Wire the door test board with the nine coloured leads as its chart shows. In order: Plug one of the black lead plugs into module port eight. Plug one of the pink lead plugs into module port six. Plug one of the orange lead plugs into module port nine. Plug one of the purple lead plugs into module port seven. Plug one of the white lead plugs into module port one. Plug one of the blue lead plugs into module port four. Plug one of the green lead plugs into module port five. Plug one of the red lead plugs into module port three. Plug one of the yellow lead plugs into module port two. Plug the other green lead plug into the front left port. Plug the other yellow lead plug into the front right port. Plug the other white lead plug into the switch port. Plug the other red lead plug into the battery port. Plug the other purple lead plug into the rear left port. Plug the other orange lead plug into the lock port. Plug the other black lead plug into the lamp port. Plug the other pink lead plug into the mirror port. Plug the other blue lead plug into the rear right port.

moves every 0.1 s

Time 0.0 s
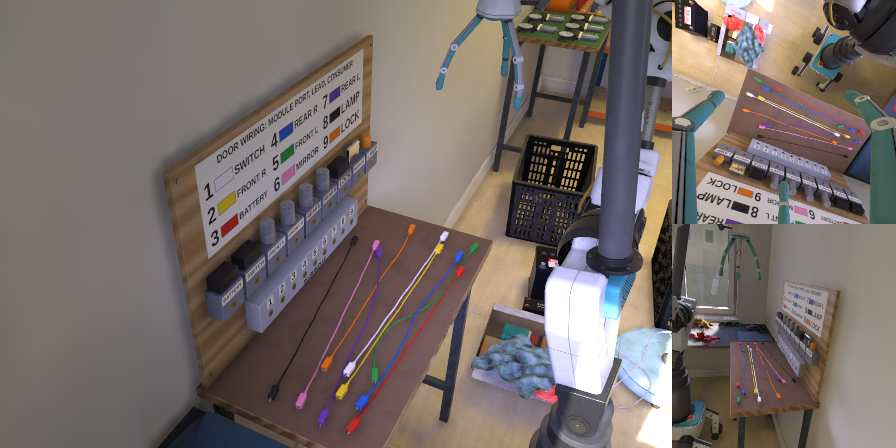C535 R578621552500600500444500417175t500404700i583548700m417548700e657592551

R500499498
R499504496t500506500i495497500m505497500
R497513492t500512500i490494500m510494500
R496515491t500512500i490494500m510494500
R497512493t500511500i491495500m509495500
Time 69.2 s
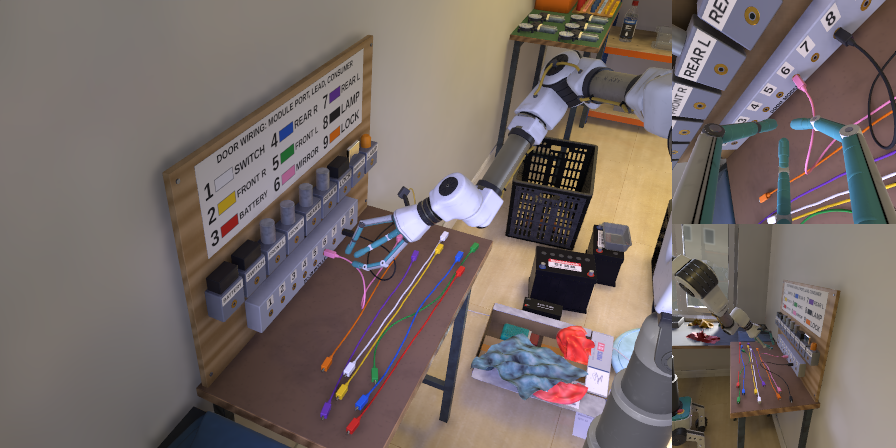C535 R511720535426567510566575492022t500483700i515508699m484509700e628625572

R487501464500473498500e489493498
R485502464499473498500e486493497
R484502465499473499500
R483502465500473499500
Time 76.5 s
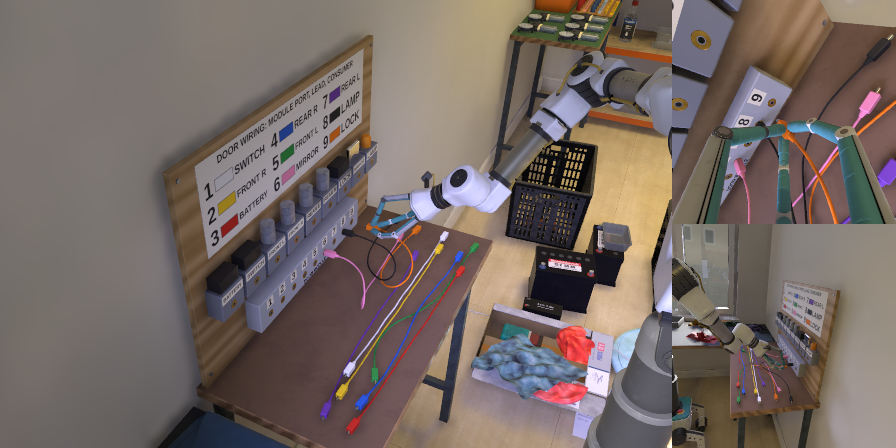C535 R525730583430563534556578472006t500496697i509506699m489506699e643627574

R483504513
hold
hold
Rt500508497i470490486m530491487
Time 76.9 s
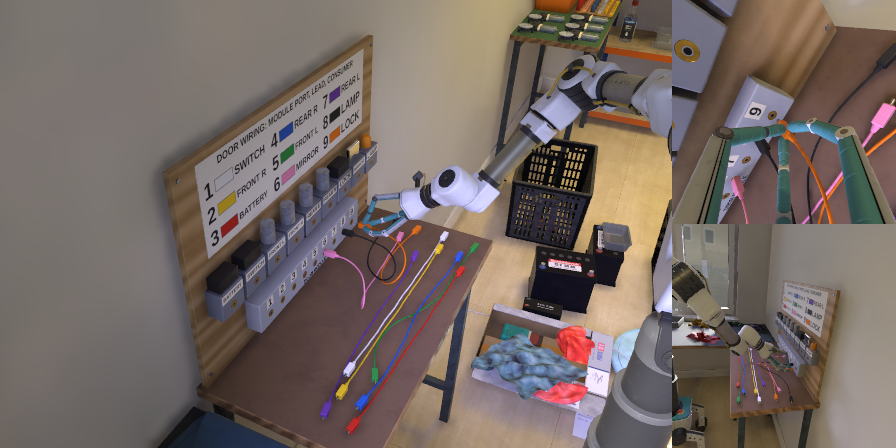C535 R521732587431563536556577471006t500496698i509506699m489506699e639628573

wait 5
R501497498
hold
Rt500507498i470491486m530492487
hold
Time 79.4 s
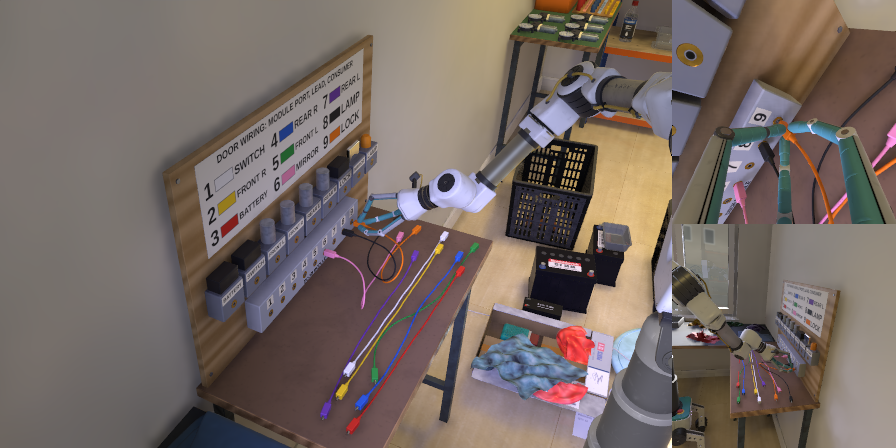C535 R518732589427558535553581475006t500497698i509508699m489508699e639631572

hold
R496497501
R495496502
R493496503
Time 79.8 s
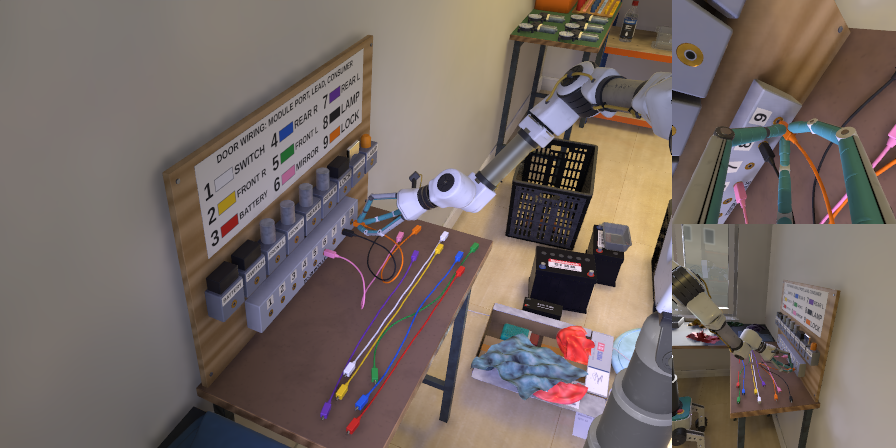C535 R517732589427558535553581475006t500497697i509508699m489508699e639631572

R492496503
R493496503
R493496503
hold
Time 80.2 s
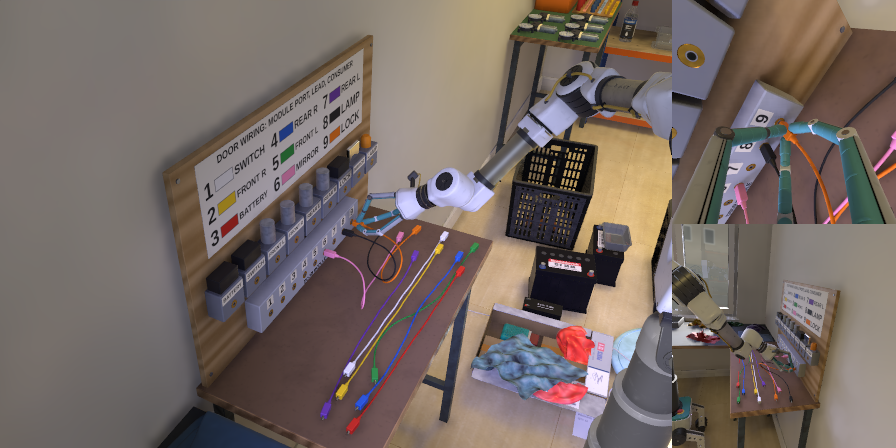C535 R517732589427559535553581475007t500498697i509509699m489509698e638631572

hold
hold
R497496501t500502499i484494494m516495494
R500495499t500499500i500499500m500500501
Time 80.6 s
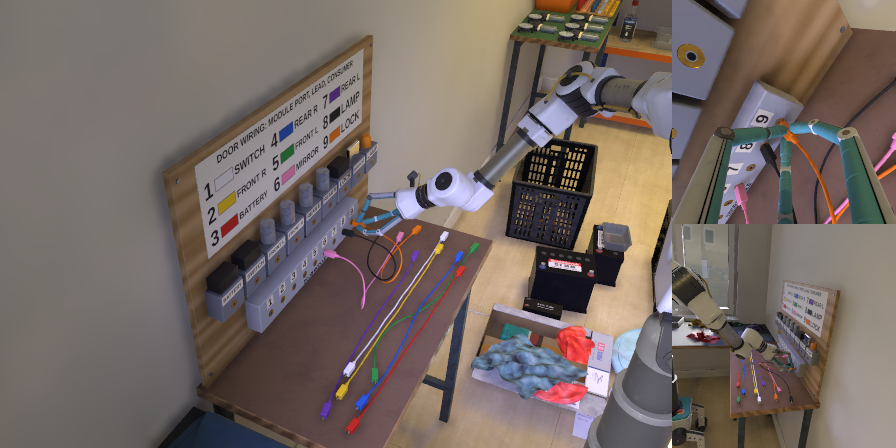C535 R517732589427559535553581475008t500498697i509510699m488510699e638631572

R505491496500501500500i501500500m499500500
R511486493500501498500
R517485490499502496500t500498500m500500499
R519487488498503494500t500497501i500501500m500501500
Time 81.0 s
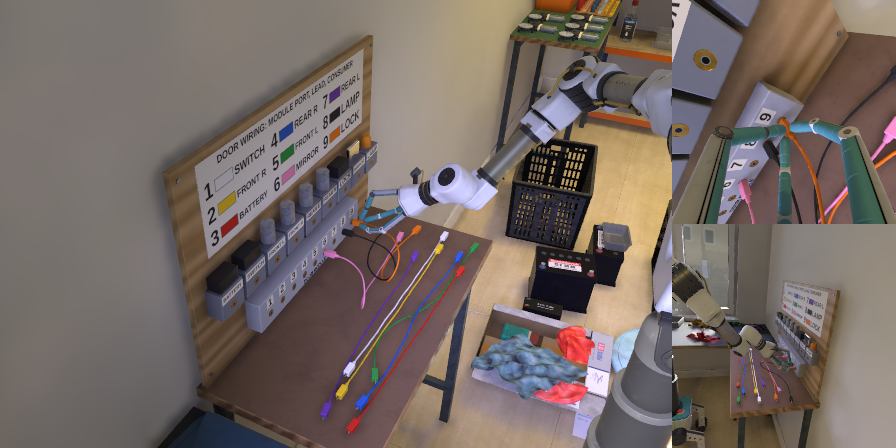C535 R519729588429560536554580473010t500496697i511510699m487510699e640629573

R515492490498503495500t500496500i502502500m498502500
Rt500491501i502500500m498500500
Rt500491501i502498500m499499500
Rt500493502m501497501
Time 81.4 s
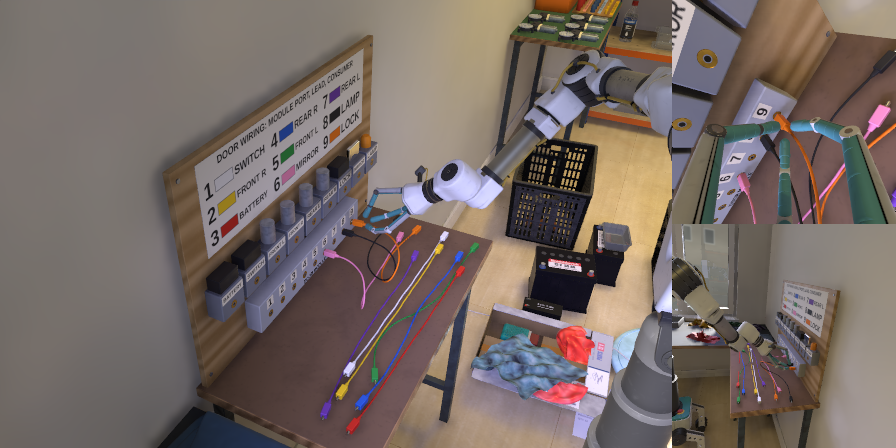C535 R522728586432564536557577471019t500488698i513510699m485510699e642626574

hold
Rt500498501i501499500
R500497498t500502500i499498500m502499500
R500497498499500500500t500504500i497498500m505497500
R500496497t500504500
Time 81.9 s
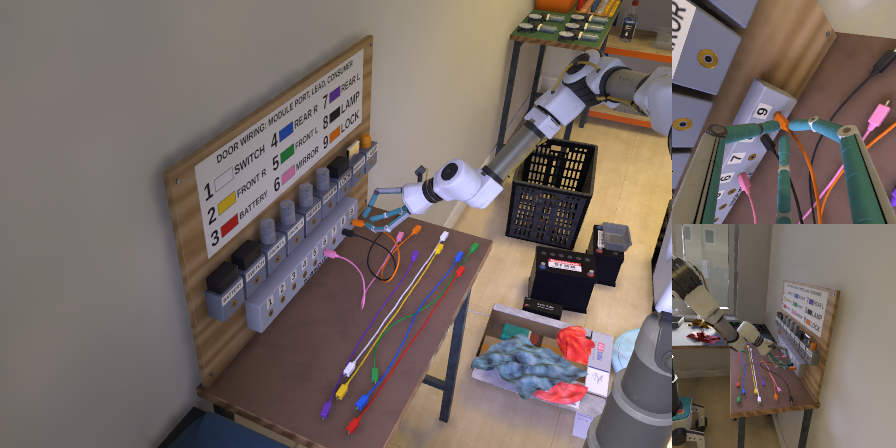C535 R522728586432564536557577470013t500488699i512507699m489507700e642625574

R499498498t500504500i496498500m505497500
R498500499t500504500i497498500m505497499
R497503500t500504500i497498500m505497500
R497504500t500504500i497498500m504497500
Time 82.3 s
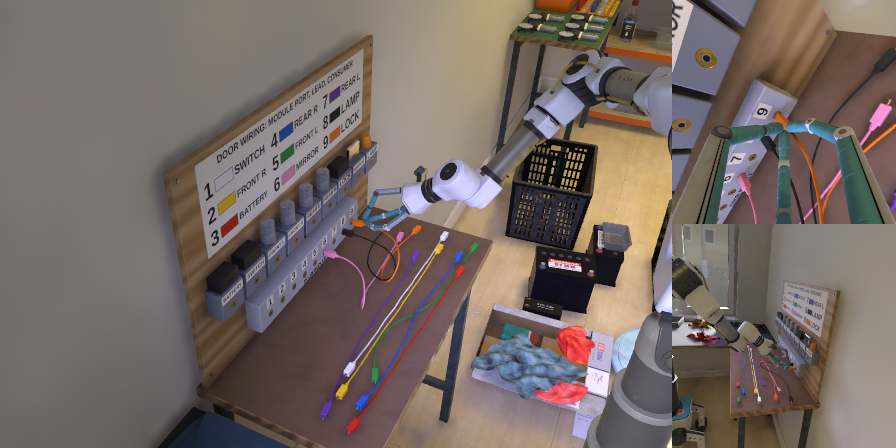C535 R522728586432564536557577470004t500492699i509505699m494504699e641626574

R498505500t500504500i497498500m504498500
R498504500t500505500i496498500m503498500
R498504500i496498500
R497502500i496498500
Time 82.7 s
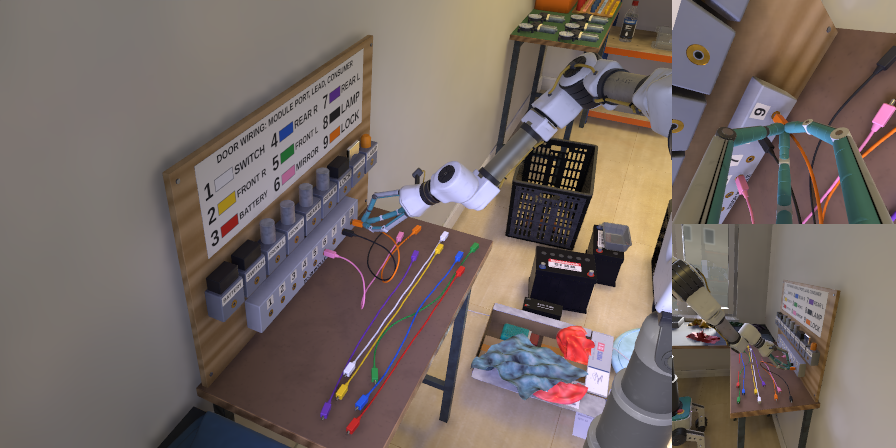C535 R521730586432564535557577470000t500495700i506504700m495504701e640627574

R497501501t500509497i491494496m511493495
R496499501t500522490i474485486m528483485
R496498503t500530485i465479478m537477477
R494498503t500523489i472483484m530481483
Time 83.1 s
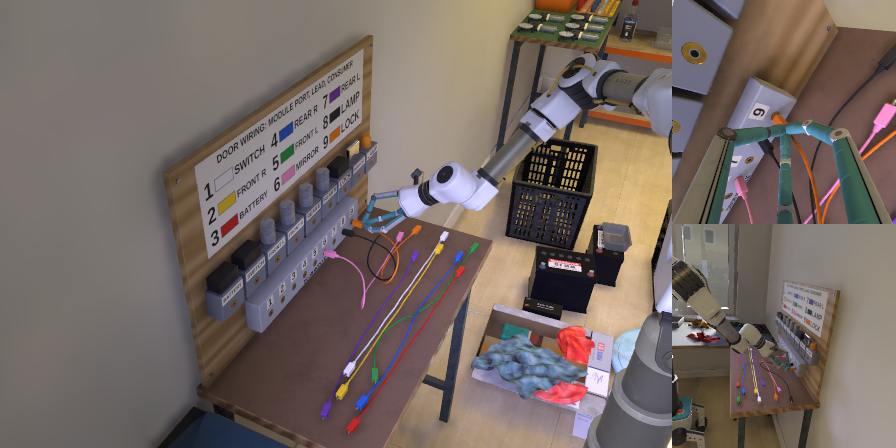C535 R520731586432564535557577470000t500498699i505504699m497504700e639627573

R493497504t500516493i479487489m523484488
R491496505t500510496i485490493m516487492
R490495506t500506498i491494496m510490495
R489495507
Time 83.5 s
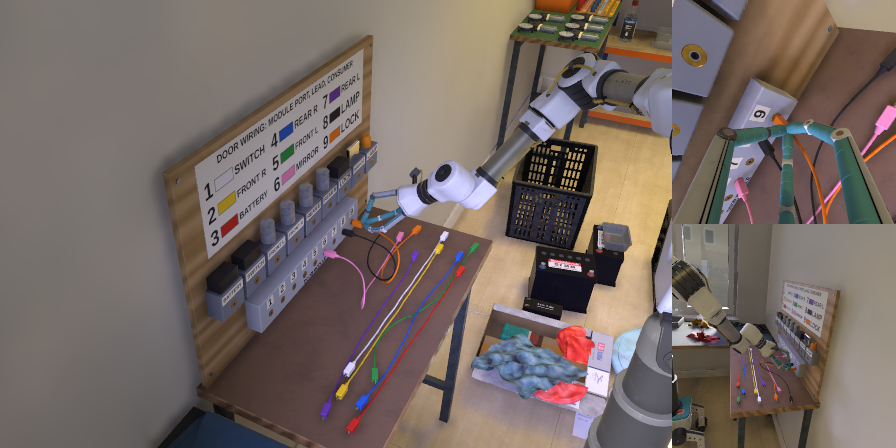C535 R520731587432565535557576470000t500499698i506505700m498508700e638627573

R489496507i490493496
R489497506
R492497504
Rt500505498m509487496
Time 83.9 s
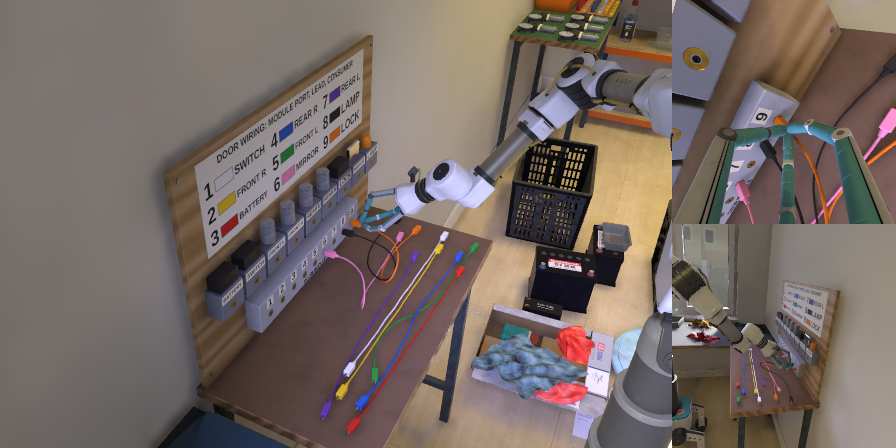C535 R519730588433565535558576470000t500499698i507505700m498509699e638627573

hold
Rm509487496
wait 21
R496497502m509489496
R500496499501500501500t500501499i493495497m505491497
R506488494t500491500i502499498m495497499
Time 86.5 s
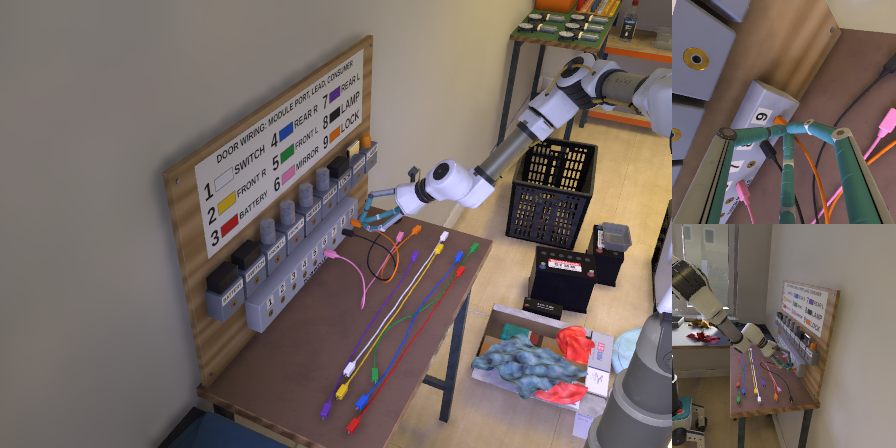C535 R519730588433565535557576470000t500498698i507505700m498509699e638627573

R512479486500498500500t500485501i508503500m488501500e515485506
R519471469500493499500t500486501i508505500m486502500
R524470453499489499500m491503501
R521475439499483499500t500498500
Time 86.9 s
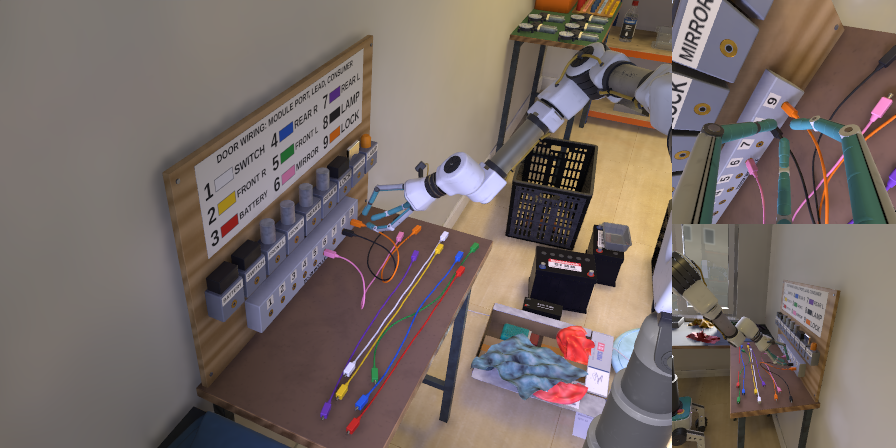C535 R524723579431566530560575474022t500482699i515508699m485509699e643622575

R514481432500479498500
R503488431500476498500
R493494432500475498500
R486499434500474498500
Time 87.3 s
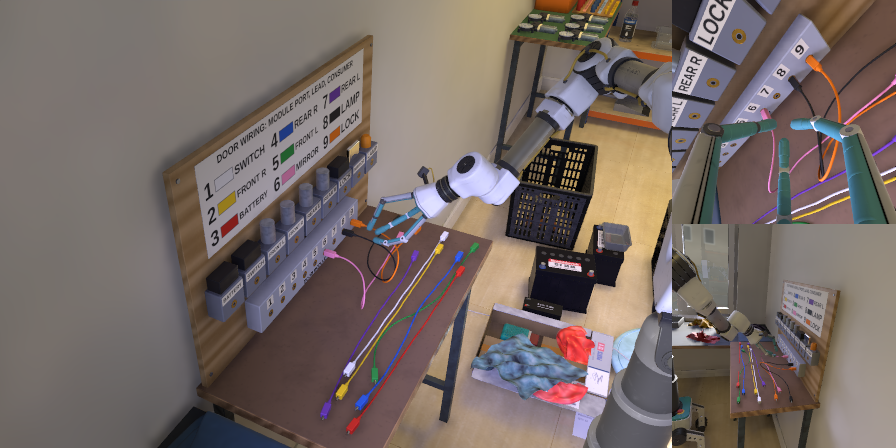C535 R524720557427567512566574489023t500482699i515509699m484509700e647619576

R481500436500474498500
R479501437500473498500
R479501438500473498500
R479502438500473497500
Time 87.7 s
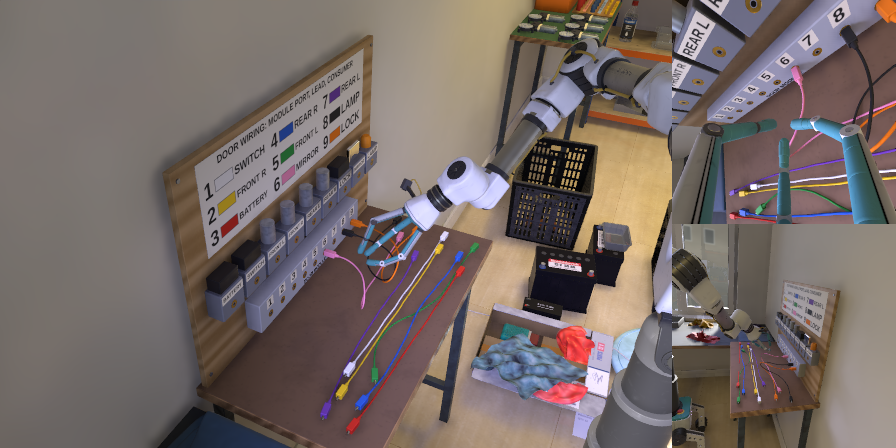C535 R518721536428569492568573509023t500482699i515509699m484509700e638619575

R478501438500473498500
R478501437500473498500
R477501437500474498500
R478502437501474498500
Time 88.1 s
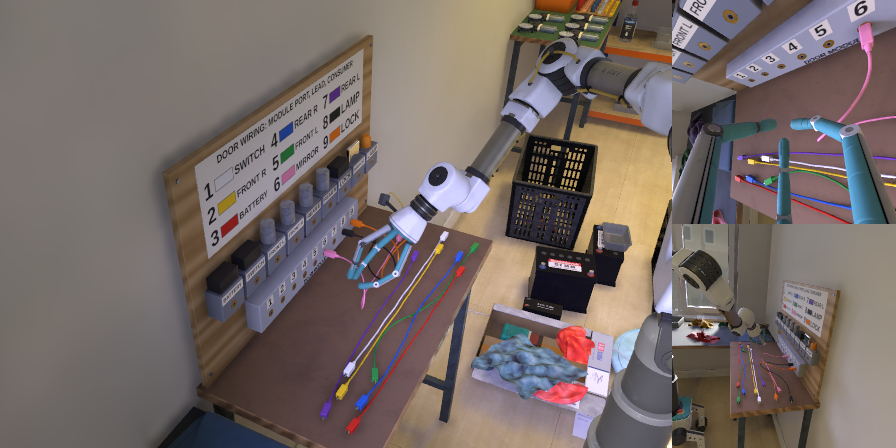C535 R512722518434570474565571526023t500482699i515509699m484509700e625618572

R477501437501474498500
R477502437502474498500
R477501437502473498500
R477501437502473498500
